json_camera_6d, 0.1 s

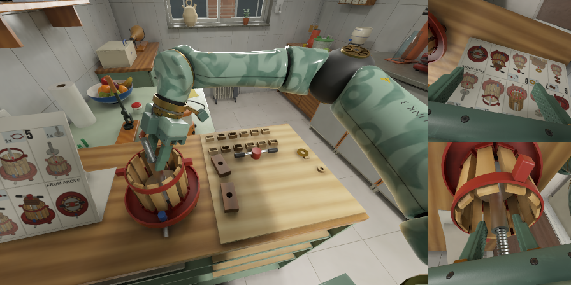R -142 40 378, -36 86 37, 66 51 -54, 42. L -421 58 196, -5 60 80, -96 18 -20, 110. Base. Head -16 43. Camera 1319, 0 -73 -69
{"right": {"position": [-0.142, 0.040, 0.378], "rotation": [0.655, -0.049, 0.754, 0.664, 0.514, -0.543], "gripper": 0.042}, "left": {"position": [-0.421, 0.058, 0.196], "rotation": [0.263, 0.776, -0.573, -0.963, 0.182, -0.197], "gripper": 0.110}, "base": [0.000, 0.000, 0.000], "head": [-0.271, 0.755]}

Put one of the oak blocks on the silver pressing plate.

{"right": {"position": [-0.142, 0.037, 0.375], "rotation": [0.654, -0.050, 0.755, 0.665, 0.514, -0.543], "gripper": 0.042}, "left": {"position": [-0.421, 0.058, 0.196], "rotation": [0.263, 0.776, -0.573, -0.963, 0.182, -0.197], "gripper": 0.110}, "base": [0.000, 0.000, 0.000], "head": [-0.271, 0.756]}
